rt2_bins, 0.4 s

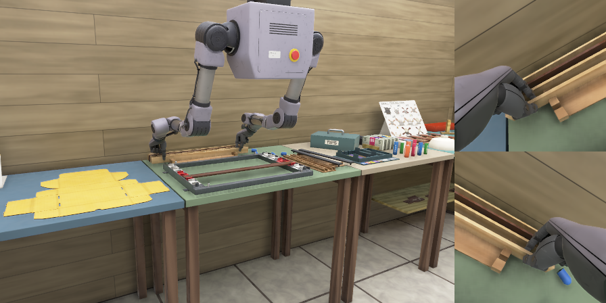R 572 -200 37, 8 17 -98, 100 1 9, 0, tips 15 37 125, 21 55 126, 5 44 73, -11 40 65, -27 38 59. L 569 262 37, 8 -17 -98, -100 -1 -8, 0, tips 15 -37 125, 21 -56 126, 5 -43 74, -11 -40 66, -27 -38 59. Base. Camera -1124 770 462, 86 -45 -22, -46 -89 0

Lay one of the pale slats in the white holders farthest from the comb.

0 128 128 132 128 128 128 255 130 140 121 127 117 120 128 128 126 128 128 126 128 128 126 128 128 132 128 128 128 255 130 112 119 127 142 118 128 128 124 128 128 124 128 128 125 128 128 128
